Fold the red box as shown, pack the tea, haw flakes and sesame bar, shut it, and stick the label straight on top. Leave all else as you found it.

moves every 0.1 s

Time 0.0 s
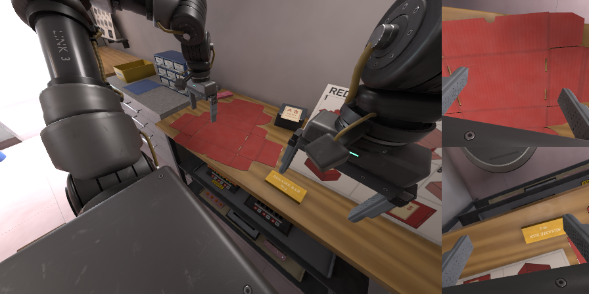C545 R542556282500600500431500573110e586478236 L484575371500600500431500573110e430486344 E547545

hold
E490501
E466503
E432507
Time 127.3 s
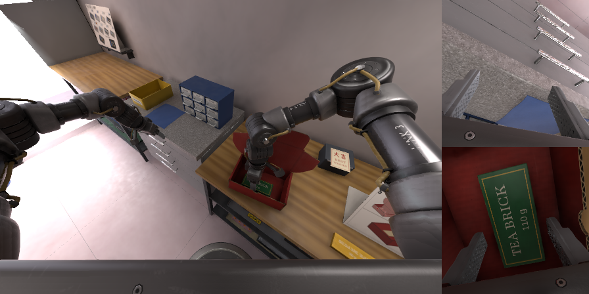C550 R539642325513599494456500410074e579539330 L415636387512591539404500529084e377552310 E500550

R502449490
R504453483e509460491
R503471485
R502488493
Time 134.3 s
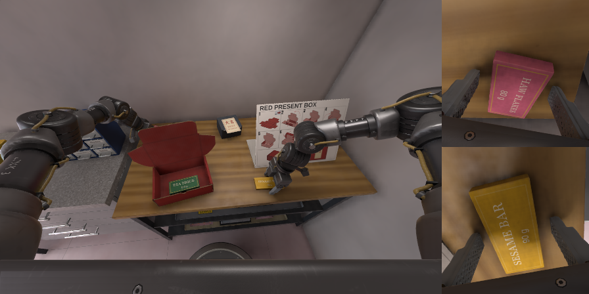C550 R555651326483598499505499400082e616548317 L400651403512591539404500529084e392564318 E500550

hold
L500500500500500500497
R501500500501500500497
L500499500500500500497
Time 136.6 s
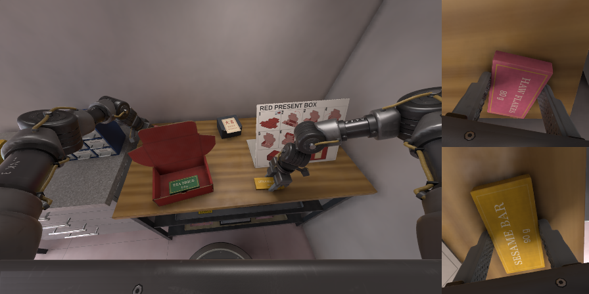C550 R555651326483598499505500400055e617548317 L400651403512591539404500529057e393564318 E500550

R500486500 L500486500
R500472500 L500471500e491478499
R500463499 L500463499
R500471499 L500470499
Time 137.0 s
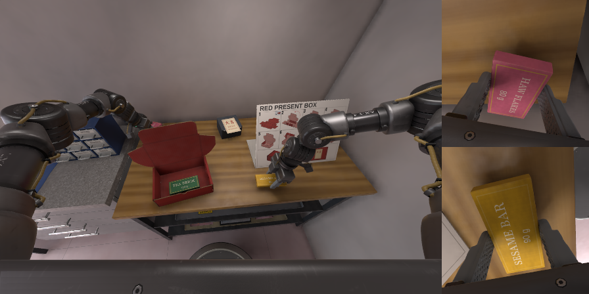C550 R555644326483598499505500400055e618541315 L400644403512591539404500529057e389557317 E500550

R500488499
hold
hold
hold
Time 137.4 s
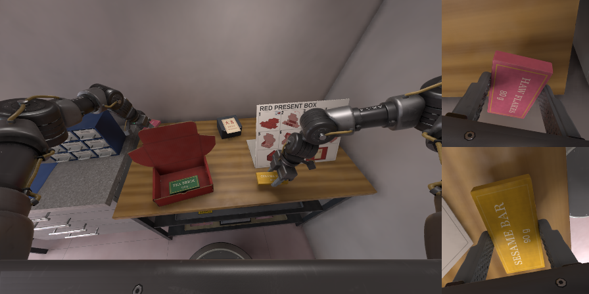C550 R555639326483598499505500400055e619539315 L400639403512591539404500529057e389555317 E500550

hold
hold
L500499499
L500499499
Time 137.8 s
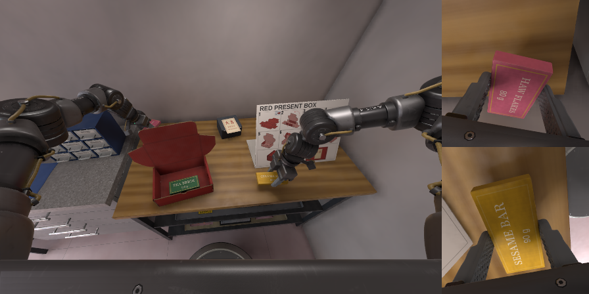C550 R555639326483598499505500400055e618539315 L400639403512591539404500529057e389555317 E500550

hold
hold
hold
L500483481500508500500
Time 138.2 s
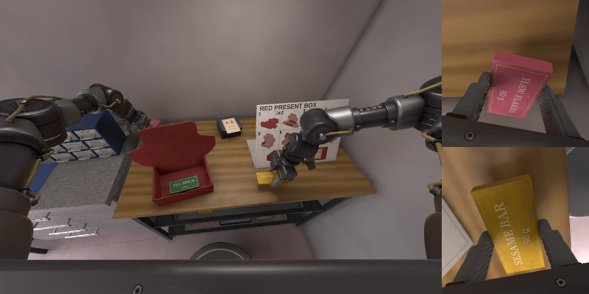C550 R555639326483598499505500400055e618539315 L400639403512591539404500529057e388555317 E500550

L500466462500516500500
L498453450501519500500
L500453449500519499500e456469462
L502454450500518499500e464469463
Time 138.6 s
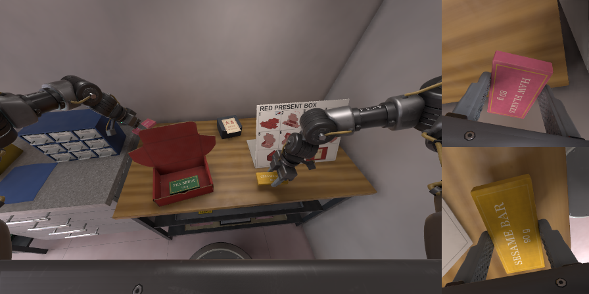C550 R555639326483598499505500400055e619539316 L400624387520591536413500549057e371544304 E500550

L503455451499518500500e469474464
L503457450499517500500e472478463
L502457448500517500500
L502460445500517500500
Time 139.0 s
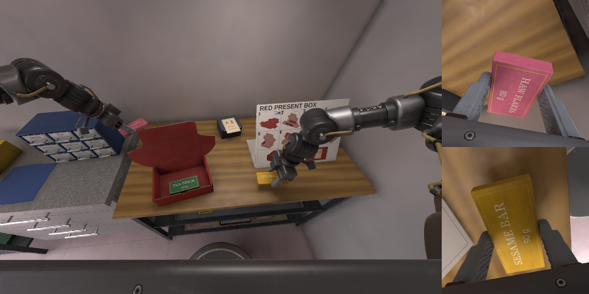C550 R555639326483598499505500400055e618539315 L401606367527591530427499568057e359535289 E500550

L503462443499518500500
L505467442499519500500
L507473440499520500500
L511482438499521499500
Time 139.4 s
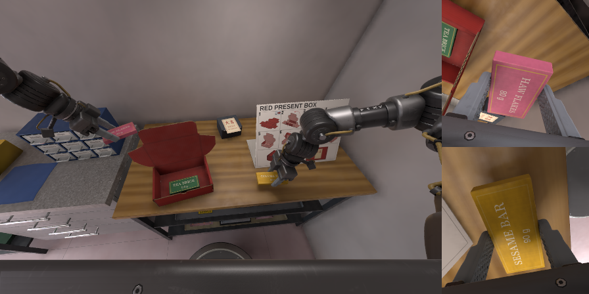C550 R555639326483598499505500400055e618539315 L403593344534591523446499584057e351532274 E500550

L515491438499522499500e487501469
L522504443499519500500
L529515451500515500500
L537527462499509500500
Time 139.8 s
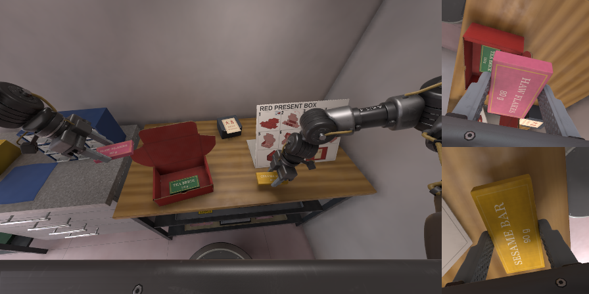C550 R555639326483598499505500400055e619539316 L411594322538591514469499595057e347534265 E500550

L542534473
L546539485
L549541493
L550541501e525507552
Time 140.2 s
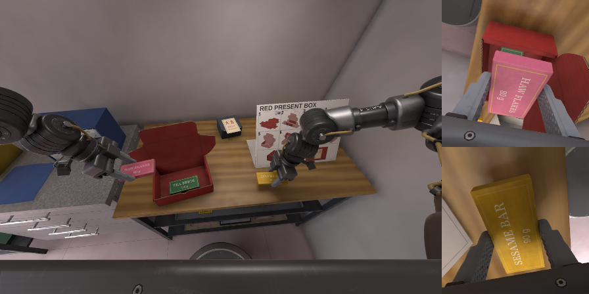C550 R555639326483598499505500400055e619539315 L426606315538592512472500596057e351537275 E500550

L551541505e530511556
L551540509e538516558
L549540510e539523553
L537540511e532527540
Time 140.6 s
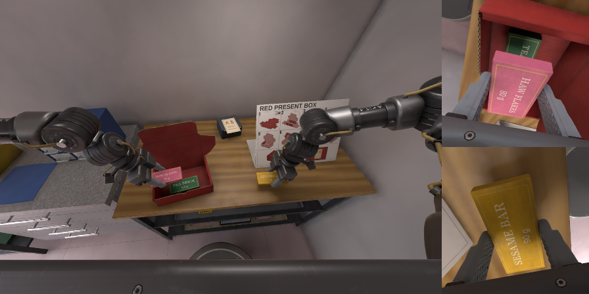C550 R555639326483598499505500400055e618539315 L448624318539592511472500596057e364543297 E500550

L524540512e522528525
L512538510
L507534507
L503529504
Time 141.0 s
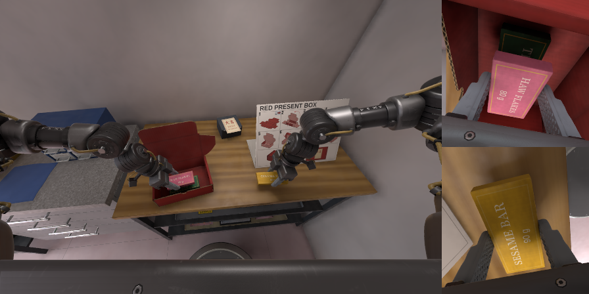C550 R555639326483598499505500400055e619539315 L455639322539592511472500596057e372553305 E500550

L502523502501500500515
L500514501
hold
hold
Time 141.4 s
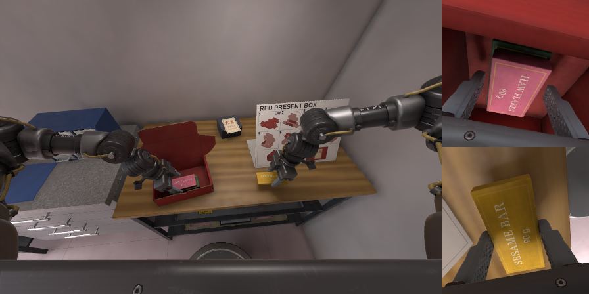C550 R555639326483598499505500400055e618539315 L456646323539591512472500596072e372558305 E500550

R496498500 L500499499
R476491500e479492512 L500493499
R453484500500499500500e457487523 L500484500
R438479499500497500500e446484526 L499471501
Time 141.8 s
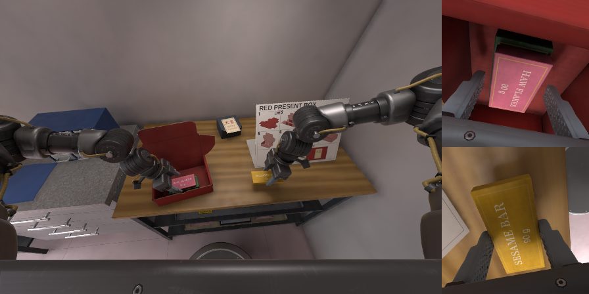C550 R549637326482598499505500400055e610536320 L455644323539591512472500596072e371556305 E500550

R434479499500496500500e440485524 L498462499
R436481498500495500500e441487519 L496460490
R437482498500495500500e439488515 L495457483499501500497
R437484497500494500500e440491511 L495453484499502501500
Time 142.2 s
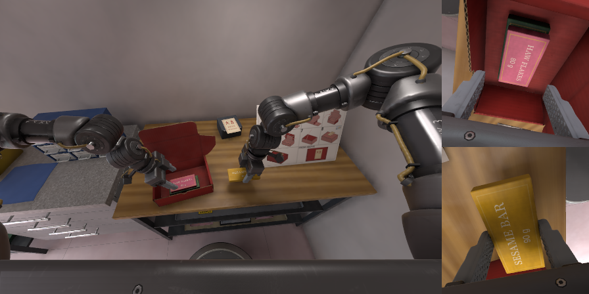C550 R521629325483599498512500401055e587531328 L454628320539591512472500596072e369545303 E500550

R435485497500494501500e439492507 L496445491499503502500
R434489497500494501500e440495504 L497442498499504504500
R436494497500495500500e438498500 L497442502499505504497
R435498497500495500500e437502497 L497441506499505504500
